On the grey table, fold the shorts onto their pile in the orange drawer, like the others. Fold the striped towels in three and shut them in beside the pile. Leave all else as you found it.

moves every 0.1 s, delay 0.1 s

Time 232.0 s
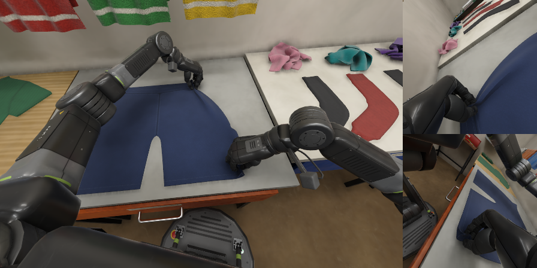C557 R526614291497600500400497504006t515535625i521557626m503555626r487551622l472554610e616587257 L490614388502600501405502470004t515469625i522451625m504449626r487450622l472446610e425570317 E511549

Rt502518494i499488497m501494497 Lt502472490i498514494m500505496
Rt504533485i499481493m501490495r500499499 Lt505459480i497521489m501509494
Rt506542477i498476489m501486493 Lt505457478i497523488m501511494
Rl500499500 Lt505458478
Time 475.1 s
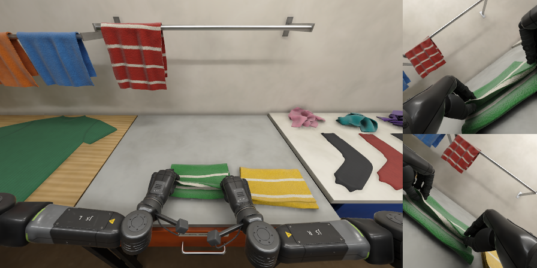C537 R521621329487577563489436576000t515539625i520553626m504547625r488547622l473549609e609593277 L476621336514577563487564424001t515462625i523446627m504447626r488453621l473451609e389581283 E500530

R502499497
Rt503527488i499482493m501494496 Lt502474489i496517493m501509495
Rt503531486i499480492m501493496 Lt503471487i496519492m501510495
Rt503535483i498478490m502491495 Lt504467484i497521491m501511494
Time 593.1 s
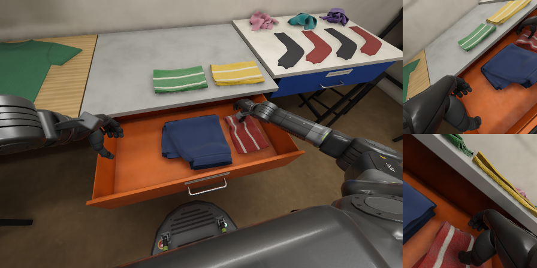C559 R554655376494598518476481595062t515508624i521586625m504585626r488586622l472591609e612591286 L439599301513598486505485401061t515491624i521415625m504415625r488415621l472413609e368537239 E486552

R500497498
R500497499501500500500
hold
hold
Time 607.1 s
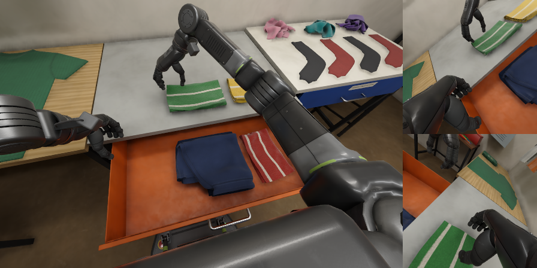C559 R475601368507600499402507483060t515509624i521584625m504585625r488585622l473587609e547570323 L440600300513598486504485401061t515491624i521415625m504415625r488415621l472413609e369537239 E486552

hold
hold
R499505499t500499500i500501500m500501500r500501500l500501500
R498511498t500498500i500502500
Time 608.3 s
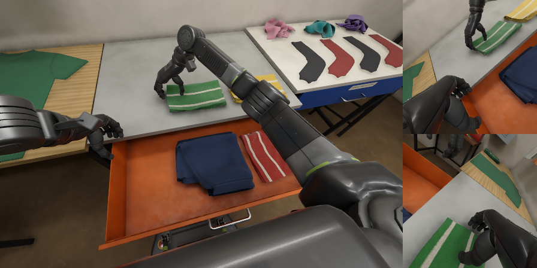C559 R473614367507600499402507483063t515508624i521586625m504586625r488586622l472588609e546576321 L440599300513598486505485401061t515491624i521415625m504415625r488415621l472413609e369537239 E486552

R502512500
R501509500
R501505499
hold
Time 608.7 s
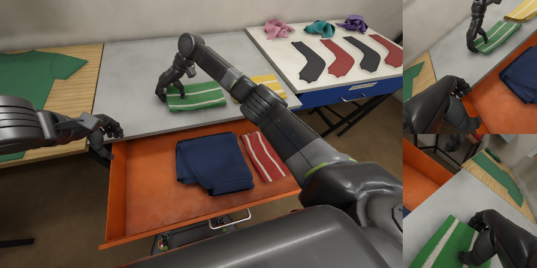C559 R473619368507600499402507483064t515507624i521586625m504586625r488586622l472588609e546578321 L440599300513598486505485401061t515491624i521415625m504415625r488415621l472413609e369537239 E486552

hold
Rt500501501
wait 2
Rt500501500
R502502500t500504500i500495500m500495500r500495500l500494500
R503502500
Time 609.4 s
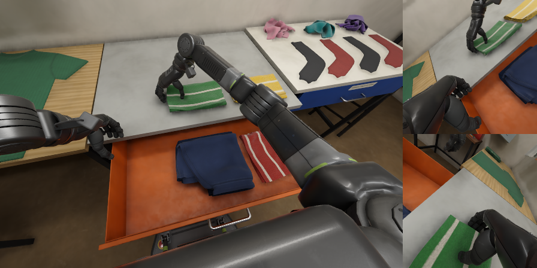C559 R473619368508600500402508483063t515508625i521586625m504585625r488586622l472588609e546578321 L440599301513598486505485401061t515491624i521415625m504415625r488415621l472413609e369537239 E486552

R504502500t500504500i500495500m500495500r500495500l500495500
R505502500t500504500i500495500m500495500r500495500l500495500
R505502500t500504500i500495500m500495500r500495500l500495500
R505503500t500504500i500495500m500495500r500495500l500495500
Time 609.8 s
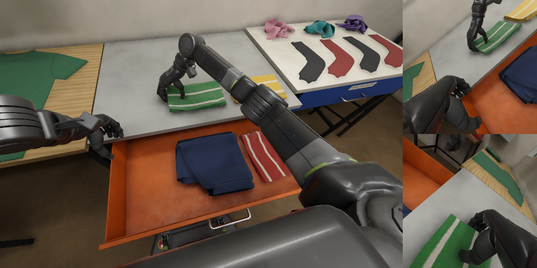C559 R474619368508600500402508483053t515511624i521579625m504578625r488579622l472579609e546578321 L440599301513598486505485401061t515491624i521415625m504415625r488415621l472413609e369537239 E486552

Rt500505500i500495500m500495500r500495500l500495500
R505503499t500505500i500495500m500495500r500495500l500495500
R505503499t500505500i500495500m500495500r500495500l500495500
R505503500t500505500i500495500m500495500r500495500l500495500
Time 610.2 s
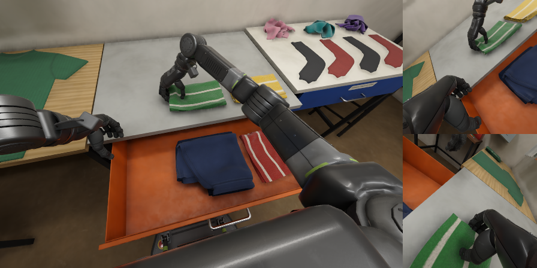C559 R475619368508600500402508483042t515515624i521573625m504572625r488572622l472573609e547579321 L440599301513598486505485401061t515491624i521415625m504415625r488415621l472413609e369537239 E486552

R504504500t500505500i500495500m500495500r500495500l500495500
R505504500t500505500i500495500m500495500r500495500l500495500
R505504500t500505500i500494500m500495500r500495500l500495500
R505504500t500505500i500494500m500495500r500495500l500495500
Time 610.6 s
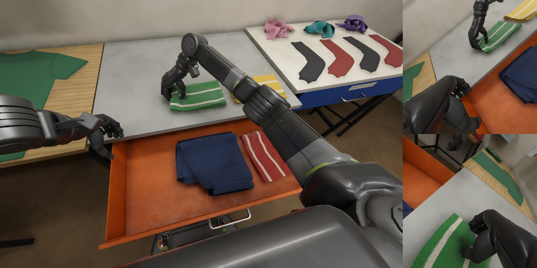C559 R476619368508600500402508483033t515519624i521567626m504567625r488566622l472567609e548579321 L440599301513598486505486401061t515491624i521415625m504415625r488415621l472413609e369537240 E486552

R505504500t500505500i500494500m500495500r500495500l500495500
R505504500t500505500i500493499m500494499r500495500l500495500
R505504500t500505500i500493499m500494499r500495500l500495500
R506504500t499505500i500493499m500494499r500495500l501495500
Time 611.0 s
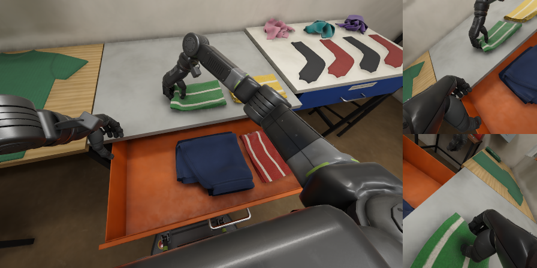C559 R477619369508600500402507483023t516522624i521561626m504561625r488560622l472560609e548579321 L440599301513598486505485401061t515491624i521415625m504415625r488415621l472413609e369537240 E486552

Rt499506500m500495500r500495500l501495500
R506504500t499506500i500494500m500495500r500494500l500495500
R506504500t499501500i500494500m500495500r500494500l500495500
R506505500i500493499m500494499r500494499l500495500
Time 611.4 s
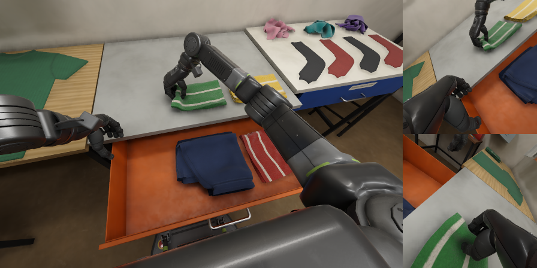C559 R478618369507600500402507483016t515526624i521557626m504556626r488554622l472554609e549579321 L440599301513598486505485401061t515491624i521415625m504415625r488415621l472413609e369537240 E486552

R505505499i500492498m500493499r500494499l500496500
Ri500492498m500493499r500495499
Rm500493499
Rt501518496i499491496m501495497
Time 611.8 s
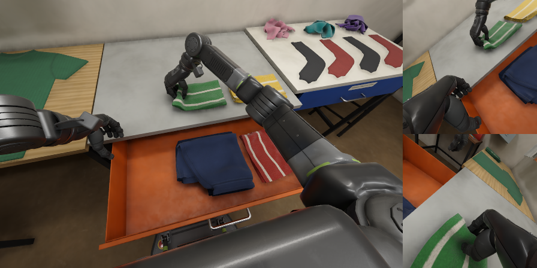C559 R478619369507600500402507483012t515524624i521552626m503551626r487549622l472549609e550579321 L440599301513598486505485401061t515491624i521415625m504415625r488415621l472413609e369537240 E486552

Rt503534489i498484493m501492495
Rt505545481i497478489m502489493
R502504499
Rt505541481i499476488m501487494
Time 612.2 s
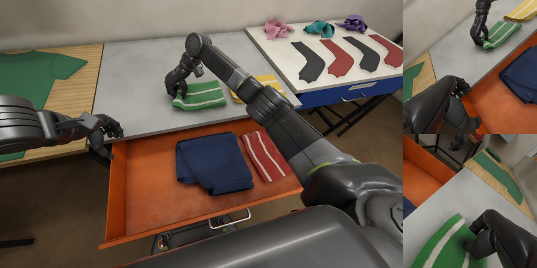C559 R479619369507600500402507483006t516530624i521551626m506550625r487548622l472549609e550579321 L440599301513598486504486401061t515491624i521415625m504415625r488415621l472413609e369537240 E486552

Rt504541480i497475487m499487493
Rm499486493
R502502499t505542480i497474487m502486493
R501500499
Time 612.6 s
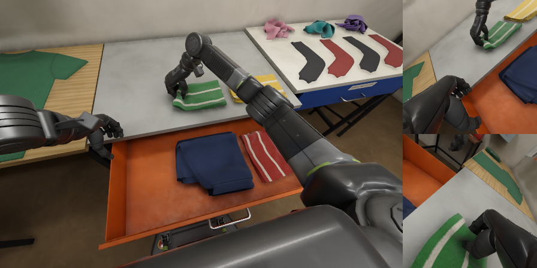C559 R479618369507600500402507483005t516530624i521551626m503550626r487548622l472549609e550579321 L440599301513598486505485401061t515491624i521415625m504415625r488415621l472413609e369537240 E486552

R501498499
R501497499t505543479
R501496499
R501495499
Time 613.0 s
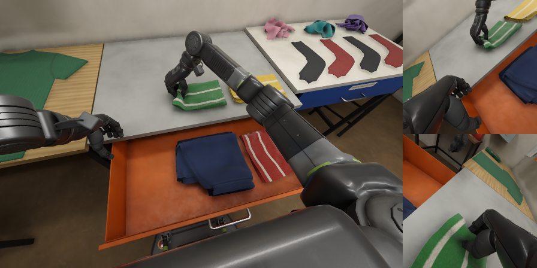C559 R479618369508600499402507483005t516530624i521551626m502549626r487548622l472549609e550579321 L440599300513598486505485401061t515491624i521415625m504415625r488415621l472413609e369537239 E486552

R501493499
R502490499
R502486499
R503482500
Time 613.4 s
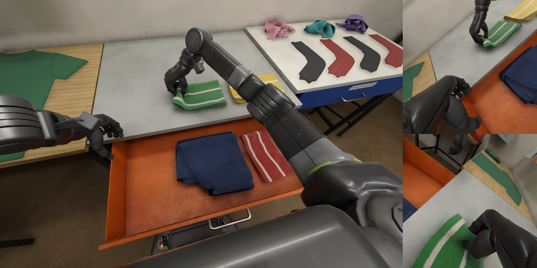C559 R479615368507600499402507483004t516530624i521551626m502549626r487548622l472549609e551578321 L440599300513598486505485401061t515491624i521415625m504415625r488415621l472413609e369537239 E486552

R504478500
R506476500
R507475500
R508476500e505486504
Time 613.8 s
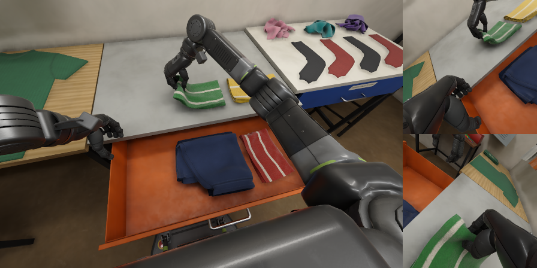C559 R481606369507600499402507483004t516530624i521551626m502549626r488548621l472549609e552575322 L440599300513598486505485401061t515491624i521415625m504415625r488415621l472413609e369537239 E486552

R507477500
R507481500
R505489500
hold
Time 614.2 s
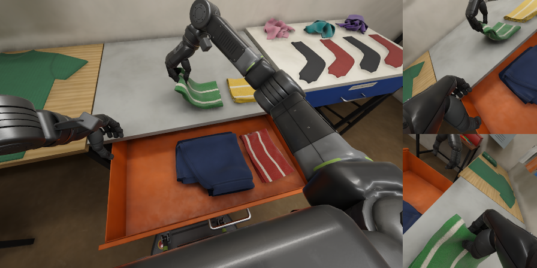C559 R483598369507600499402507483004t516530624i521551626m502549626r488548621l472549609e554570323 L440599300513598486505485401061t515491624i521415625m504415625r488415621l472413609e369537239 E486552

hold
hold
R508483501
R515467503
R520459504
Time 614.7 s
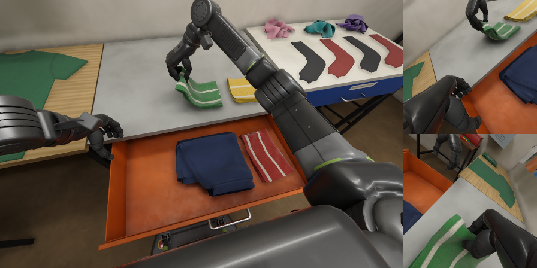C559 R484596369507600499402507483004t516530624i521551626m502549626r488548621l472549609e554569324 L440599300513598486505485401061t515491624i521415625m504415625r488415621l472413609e369537239 E486552

R521463503
R522465504
R522467503
R524468501500503500500
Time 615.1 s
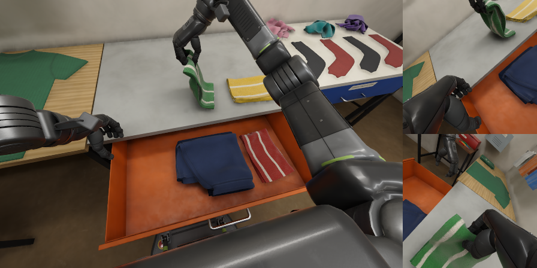C559 R492580371507600499402507483004t516530624i521551626m502549626r488548621l472549609e557561325 L440599300513598486504485401061t515491624i521415625m504415625r488415621l472413609e369537239 E486552

R527470499500506500500
R530470496500508500500
R534471493500510499500
R535474490500512499500e532493495
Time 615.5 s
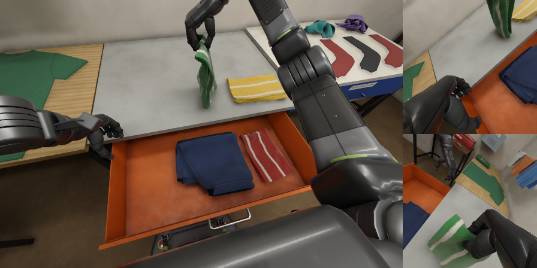C559 R503568371507600499401507490004t515531624i521551626m502549626r488548621l472549609e564556325 L440599300513598486505485401061t515491624i521415625m504415625r488415621l472413609e369537239 E486552

R534479489500512500500
R531486489499513500500
R527492490499513500500
R525496490500514500500
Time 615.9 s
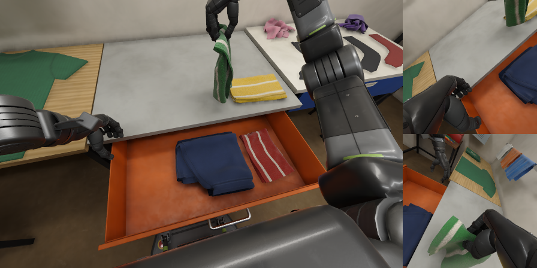C559 R517559367507600498401507508004t514531624i521551626m502549626r488548621l472549609e577554322 L440599300513598486505485401061t515491624i521415625m504415625r488415621l472413609e368537239 E486552

R524497490500515500500
R522498489500515500500
R521498489499515500500
R520497489500514500500
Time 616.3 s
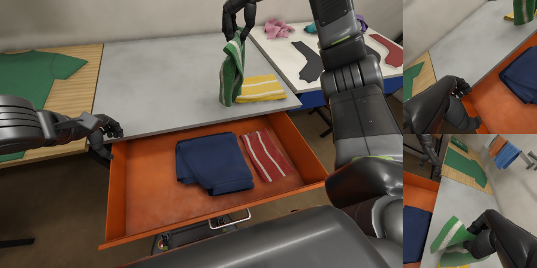C559 R527558363506600496404507529004t513531624i521550626m502549627r488548621l472549609e588557318 L440599300513598486505485401061t515491624i521415625m504415625r488415621l472413609e368537239 E486552

R520498490500514499500
R520498490500515499500
R519498490500515500500
R519498491500515500500
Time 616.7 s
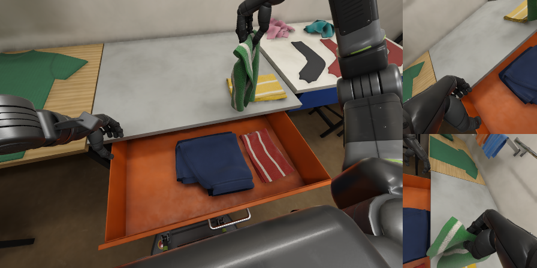C559 R535557359506600495413507548004t513531624i521550626m502549627r487548622l472549609e597558313 L440599300513598486505485401061t515491624i521415625m504415625r488415621l472413609e368537239 E486552

R519499492499514500500
R519499492499514500500
R519500492499515500500t508542480
R519500493500515499500
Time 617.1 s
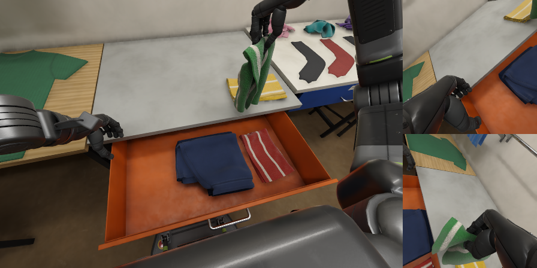C559 R543557356504600493425507566004t512531624i521550626m502550627r487548622l472549609e605559308 L440599301513598486505485401061t515491624i521415625m504415625r488415621l472413609e368537239 E486552

R519501494500515499500
R518501494499514499500
R518502494499515499500
R518503494500515499500
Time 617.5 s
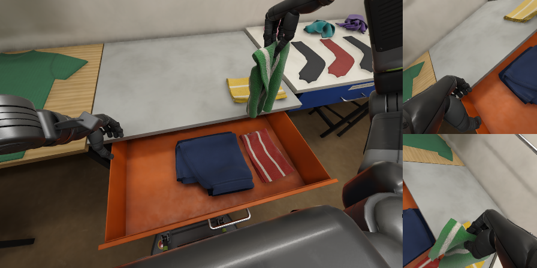C559 R551558354503600492440508580004t511531624i521550626m502550627r487548622l472549609e611558303 L439599301513598486505485401061t515491624i521415625m504415625r488415621l472413609e368537239 E486552

R518503494500515500500
R518503495499515500500
R518504495499515499500
R517505496499514499500
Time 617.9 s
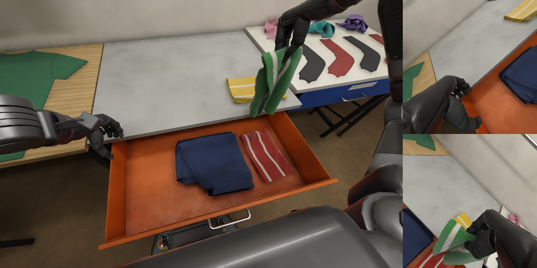C559 R558560352502600491459509591004t510531624i521550626m502550627r487549622l472549609e616558297 L439599301513598486505485401061t515491624i521415625m504415625r488415621l472413609e368537239 E486552

R515505496500513499500
R509502497500509500500
R503500498
hold
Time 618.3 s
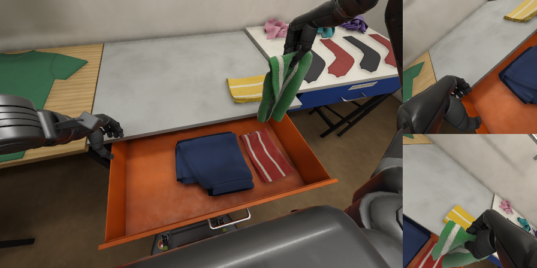C559 R564562350500599490476510597003t509532624i521549625m502550627r487549622l472549609e620558292 L439599301513598486505485401061t515491624i521415625m504415625r488415621l472413609e368537239 E486552

hold
hold
hold
hold
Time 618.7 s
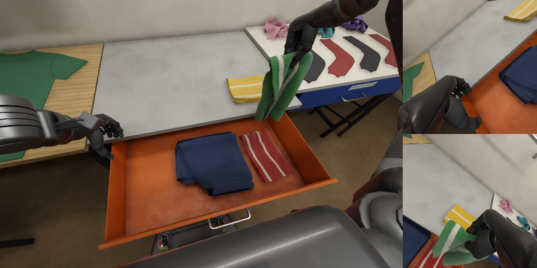C559 R564562350500599490477510597003t509532624i521549625m502550627r487549622l472549609e620558292 L439599301513598486505485401061t515491624i521415625m504415625r488415621l472413609e368537239 E486552

hold
hold
hold
hold
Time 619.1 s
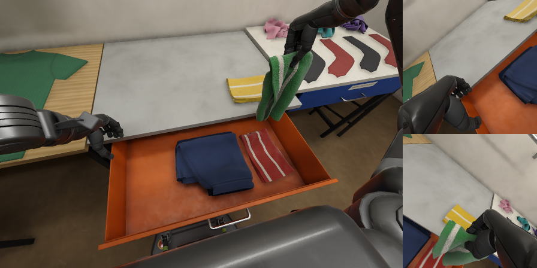C559 R564562350500599490476510597003t509532624i521549625m502550627r487549622l472549609e620558292 L439599301513598486505485401061t515491624i521415625m504415625r488415621l472413609e368537239 E486552

hold
hold
hold
hold
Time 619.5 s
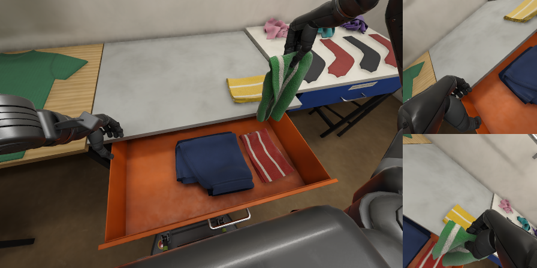C559 R564562350500599490476510597003t509532624i521549625m502550627r487549622l472549609e620558292 L439599301513598486505485401061t515491624i521415625m504415625r488415621l472413609e368537239 E486552

hold
hold
hold
hold
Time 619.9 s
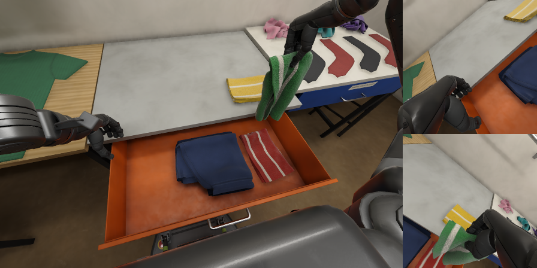C559 R564562350500599490476510597003t509532624i521549625m502550627r487549622l472549609e620558292 L439599301513598486505485401061t515491624i521415625m504415625r488415621l472413609e368537239 E486552

hold
hold
hold
hold
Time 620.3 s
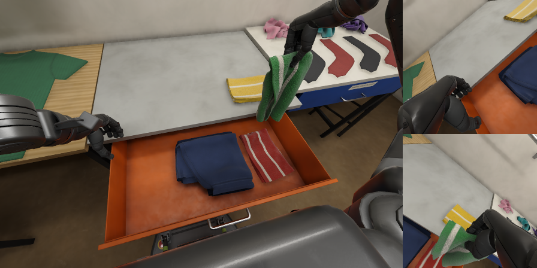C559 R564562350500599490476510597003t509532624i521549625m502550627r487549622l472549609e620558292 L439599301513598486505485401061t515491624i521415625m504415625r488415621l472413609e368537239 E486552

hold
hold
hold
hold
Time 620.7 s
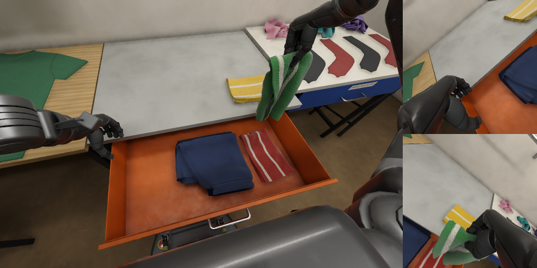C559 R564562350500599490476510597003t509532624i521549625m502550627r487549622l472549609e620558292 L439599301513598486505485401061t515491624i521415625m504415625r488415621l472413609e368537239 E486552

hold
hold
hold
B498499500
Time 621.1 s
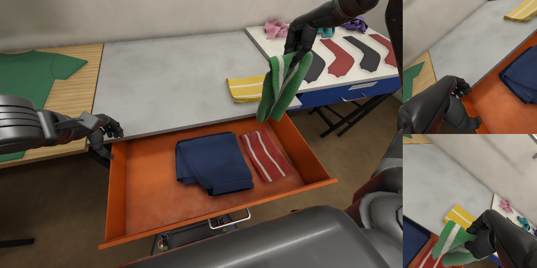C559 R564562350500599490476510597003t509532624i521549625m502550627r487549622l472549609e620558292 L439599301513598486505485401061t515491624i521415625m504415625r488415621l472413609e368537239 E486552

B489497500
R500498498 B475493500
B460488499
B451485499
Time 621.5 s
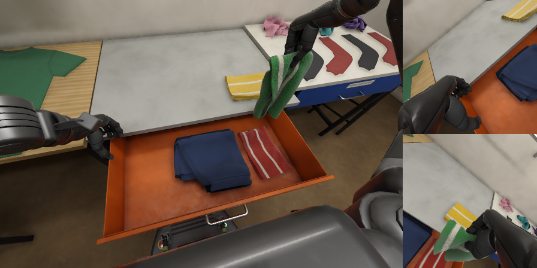C559 R565562349501599489476511597003t509532624i521549625m502550627r487549622l472549609e620557292 L440600299513598486504485401061t515491624i521415625m504415625r488415621l472413609e368537239 E486552

B448485499
B453487499
B462489499
B478493500
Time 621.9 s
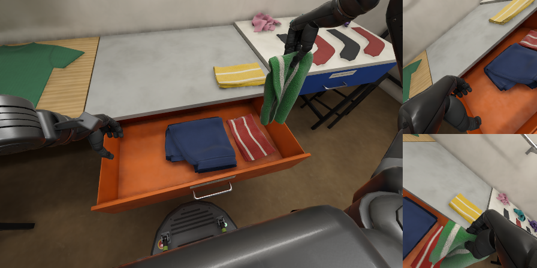C558 R564562351500600490476509597003t509532624i521549625m502550627r487549622l472549609e618558296 L439599301513598487505486401061t515491624i521415625m504415625r488415621l472413609e366537243 E486552

hold
hold
hold
hold
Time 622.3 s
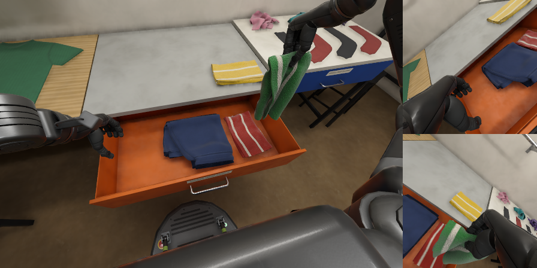C559 R564563351500599490476510597003t509532624i521549625m502550627r487549622l472549609e619558293 L439600301513598486505485401061t515491624i521415625m504415625r488415621l472413609e368537239 E486552

hold
hold
hold
hold
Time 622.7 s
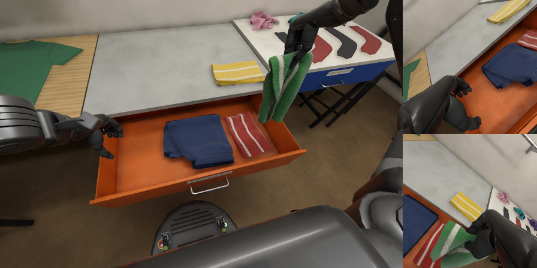C559 R564562350500599490476510597003t509532624i521549625m502550627r487549622l472549609e620558293 L439599301513598486505486401061t515491624i521415625m504415625r488415621l472413609e368537240 E486552

hold
hold
hold
hold
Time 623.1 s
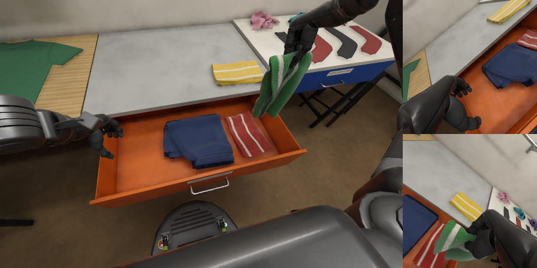C559 R564562350500599490476510597003t509532624i521549625m502550627r487549622l472549609e620558292 L439599301513598486505485401061t515491624i521415625m504415625r488415621l472413609e368537239 E486552

hold
hold
hold
hold
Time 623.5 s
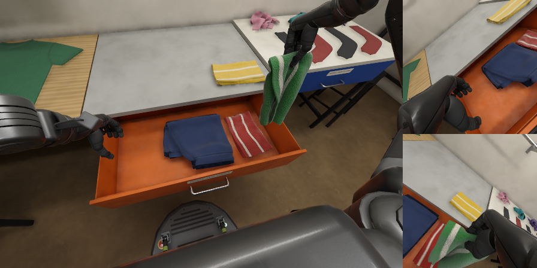C559 R564562350500599490476510597003t509532624i521549625m502550627r487549622l472549609e620558293 L439599301513598486505485401061t515491624i521415625m504415625r488415621l472413609e368537239 E486552

hold
hold
hold
hold
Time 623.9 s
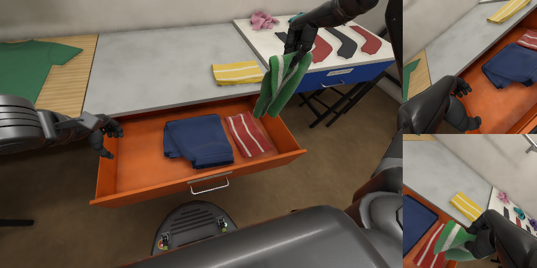C559 R564562350500599490476510597003t509532624i521549625m502550627r487549622l472549609e620558293 L439599301513598486505485401061t515491624i521415625m504415625r488415621l472413609e368537239 E486552

hold
hold
hold
hold
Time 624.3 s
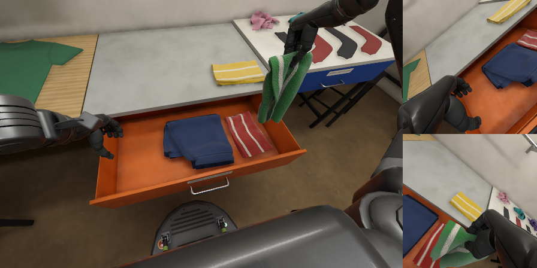C559 R564562350500599490476510597003t509532624i521549625m502550627r487549622l472549609e620558293 L439599301513598486505485401061t515491624i521415625m504415625r488415621l472413609e368537239 E486552

hold
hold
hold
hold
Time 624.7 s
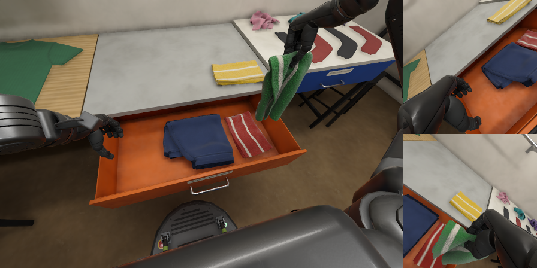C559 R564562350500599490476510597003t509532624i521549625m502550627r487549622l472549609e620558293 L439599301513598486505485401061t515491624i521415625m504415625r488415621l472413609e368537239 E486552

hold
hold
hold
hold
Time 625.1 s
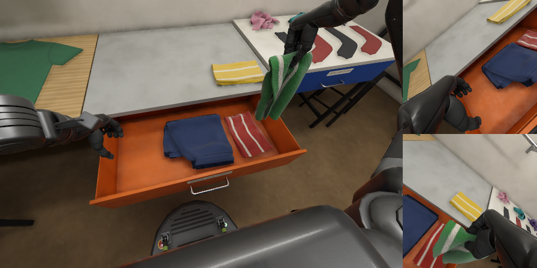C559 R564562350500599490476510597003t509532624i521549625m502550627r487549622l472549609e620558293 L439599301513598486505485401061t515491624i521415625m504415625r488415621l472413609e368537239 E486552

hold
hold
hold
hold
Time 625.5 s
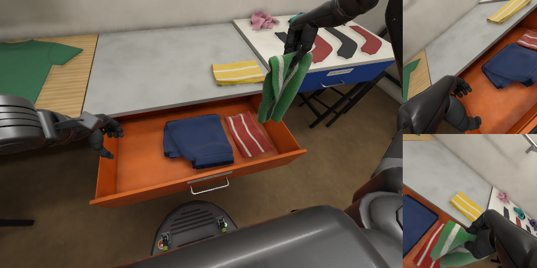C559 R564562350500599490476510597003t509532624i521549625m502550627r487549622l472549609e620558293 L439599301513598486505485401061t515491624i521415625m504415625r488415621l472413609e368537239 E486552

R500501497
R501504493
R503507489
R503511485
